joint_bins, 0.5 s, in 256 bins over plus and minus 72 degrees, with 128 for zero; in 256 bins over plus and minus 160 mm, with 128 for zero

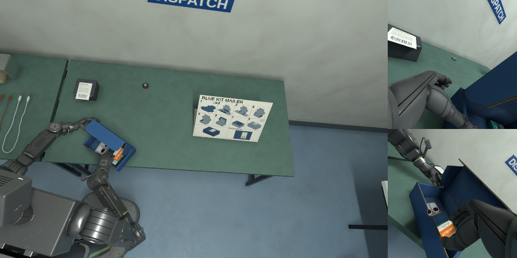R joints -8 21 -47 126 -22 -67 41, 348 -34 918, 18 4 -98, 96 23 18, 36, tips 13 15 104, 17 63 105, 3 63 105, -10 64 102, -24 66 91. L joints 13 20 -18 64 102 -43 -9, 523 118 872, -2 -94 -33, -99 -3 15, 81, tips 17 10 103, 18 -89 104, 3 -90 106, -10 -90 102, -24 -88 86. Torso joints 865. Base. Camera 139 -413 2227, 38 -1 -93, 26 -96 12

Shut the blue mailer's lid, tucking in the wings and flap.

131 128 130 111 130 142 131 111 128 128 128 128 128 128 128 128 128 128 128 128 128 128 128 128 128 128 128 128 128 128 227 130 129 129 128 128 128 128 128 128 128 128 128 128 128 128 128 128 128 128
